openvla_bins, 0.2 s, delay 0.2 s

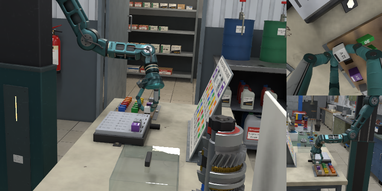R 35 56 1556, -5 97 24, -38 -24 89, 15, tips 0 -6 151, 31 18 152, -5 3 152. Base. Camera 480, 5 -97 -25

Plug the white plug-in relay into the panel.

127 109 114 128 128 128 50 128 125 132 132 130 134 125 129 135 128 128 128
